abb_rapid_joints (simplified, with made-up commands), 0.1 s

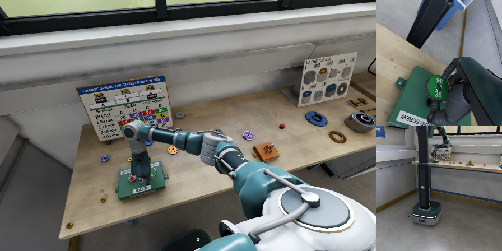R joints 47 13 -64 71 79 -103 -113, 427 19 935, 0 -1 -100, -97 24 0, 29, tips 16 17 107, 16 78 108, 6 45 63, -10 43 56, -22 42 51. Torso joints 886. Base. Head -25 51. Camera 124 -34 1601, 57 -26 -78, -42 -91 0
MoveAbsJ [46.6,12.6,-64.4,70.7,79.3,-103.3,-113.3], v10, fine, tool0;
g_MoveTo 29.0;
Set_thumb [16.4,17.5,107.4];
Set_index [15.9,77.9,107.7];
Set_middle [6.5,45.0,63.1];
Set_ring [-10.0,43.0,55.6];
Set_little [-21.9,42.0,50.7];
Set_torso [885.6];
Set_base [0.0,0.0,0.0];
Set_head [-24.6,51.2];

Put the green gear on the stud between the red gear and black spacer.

MoveAbsJ [52.7,6.7,-72.8,63.6,84.0,-101.5,-117.5], v400, fine, tool0;
g_MoveTo 13.6;
Set_thumb [17.5,32.5,102.9];
Set_index [17.9,62.6,102.7];
Set_middle [6.5,45.1,63.1];
Set_ring [-10.1,43.3,55.5];
Set_little [-21.5,42.0,50.7];
Set_base [0.1,-0.1,0.0];
